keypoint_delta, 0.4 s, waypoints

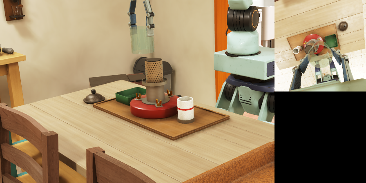R 0 248 1582, 0 100 -1, -60 1 80, 86. Base. Camera 547, -2 29 96, 100 7 0

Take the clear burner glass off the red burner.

R422585618493501509505500493 B500500500
